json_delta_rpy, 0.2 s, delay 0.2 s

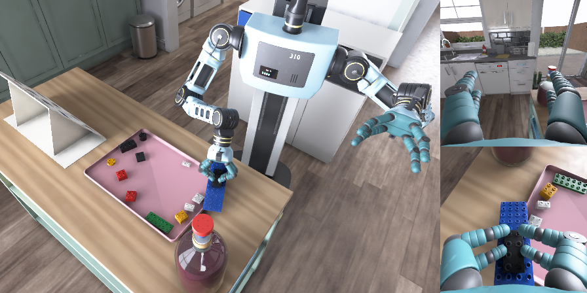R 512 -95 859, 54 10 -83, 19 -98 0, 10, tips 19 -13 107, 19 13 107, -19 18 108, -19 -18 109. L 528 292 1214, 95 -30 -7, -30 -95 -6, 112, tips 19 66 131, 19 -66 131, -19 -66 131, -19 66 131. Base. Camera 1054 50 1660, -65 -17 -74, -32 94 6

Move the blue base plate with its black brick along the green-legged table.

{"right": {"position": {"x": 0.0, "y": 11.8, "z": -15.1}, "rotation": {"roll": -0.3, "pitch": -0.3, "yaw": -4.7}}, "left": {"position": {"x": 0.2, "y": 0.3, "z": -0.2}}}
